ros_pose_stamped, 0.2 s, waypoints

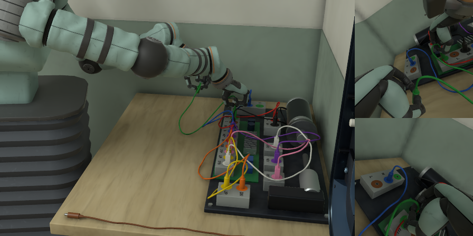R 600 52 911, 0 26 -96, 100 0 0, 0, tips 15 31 89, 16 45 90, 5 36 62. L 505 157 930, 2 -26 -97, -100 -9 1, 3, tips 15 -27 90, 15 -47 92, 6 -38 53. Base. Camera 288 -1314 1484, 9 91 -40, 100 -10 1
right_pose: {position: {x: 0.5997, y: 0.0517, z: 0.9106}, orientation: {x: -0.700, y: -0.702, z: -0.093, w: 0.094}}
right_gripper: {position: 0.0000}
right_thumb: {thumb_x: 0.0151, thumb_y: 0.0313, thumb_z: 0.0885}
right_index: {index_x: 0.0160, index_y: 0.0451, index_z: 0.0897}
right_middle: {middle_x: 0.0054, middle_y: 0.0363, middle_z: 0.0616}
left_pose: {position: {x: 0.5052, y: 0.1575, z: 0.9302}, orientation: {x: 0.733, y: -0.668, z: 0.093, w: 0.089}}
left_gripper: {position: 0.0031}
left_thumb: {thumb_x: 0.0150, thumb_y: -0.0271, thumb_z: 0.0902}
left_index: {index_x: 0.0154, index_y: -0.0475, index_z: 0.0917}
left_middle: {middle_x: 0.0057, middle_y: -0.0382, middle_z: 0.0529}
base: {forward: 0.0000, left: 0.0000, turn_left: 0.000}

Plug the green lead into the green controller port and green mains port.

right_pose: {position: {x: 0.6001, y: 0.0506, z: 0.9102}, orientation: {x: -0.700, y: -0.702, z: -0.093, w: 0.094}}
right_thumb: {thumb_x: 0.0141, thumb_y: 0.0306, thumb_z: 0.0904}
right_index: {index_x: 0.0151, index_y: 0.0484, index_z: 0.0913}
right_middle: {middle_x: 0.0053, middle_y: 0.0365, middle_z: 0.0617}
left_pose: {position: {x: 0.5061, y: 0.1572, z: 0.9305}, orientation: {x: 0.733, y: -0.668, z: 0.094, w: 0.089}}
left_gripper: {position: 0.0005}
left_thumb: {thumb_x: 0.0166, thumb_y: -0.0432, thumb_z: 0.0808}
left_index: {index_x: 0.0190, index_y: -0.0314, index_z: 0.0806}
left_middle: {middle_x: 0.0057, middle_y: -0.0382, middle_z: 0.0528}
base: {forward: 0.0003, left: 0.0001, turn_left: 0.000}
